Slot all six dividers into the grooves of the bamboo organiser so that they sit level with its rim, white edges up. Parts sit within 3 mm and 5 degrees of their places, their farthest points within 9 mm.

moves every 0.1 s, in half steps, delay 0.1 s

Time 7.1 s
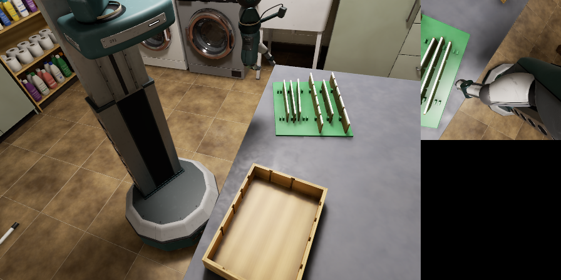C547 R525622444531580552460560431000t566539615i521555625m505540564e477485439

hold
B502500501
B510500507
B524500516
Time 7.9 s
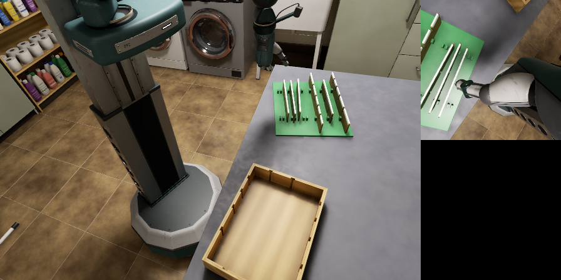C547 R540623441525580555467560428000t566539615i521555625m505540564e493485431

B562502542
R502500501 B560502540
B554502536
B544501529
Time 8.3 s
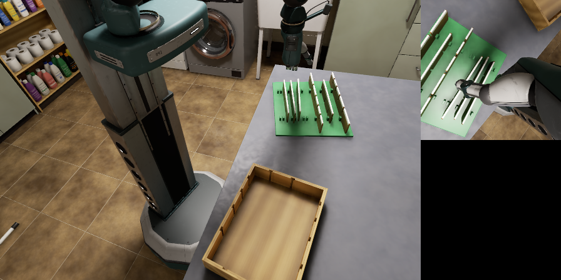C547 R558623439519580557475560424000t566539615i521555625m505540564e512485424

B532501521
B518501513
R496500499
hold
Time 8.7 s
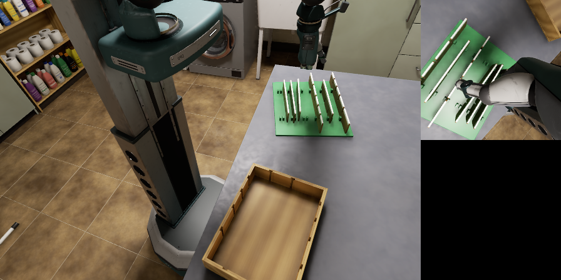C547 R564623439516580558479560423000t566539615i521555625m505540564e519485422

hold
hold
R502500499
hold
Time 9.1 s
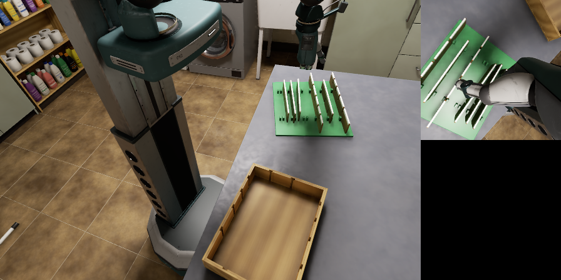C547 R564623439516580558479560423000t566539615i521555625m505540564e519485422

hold
hold
hold
R506512502 B500500500
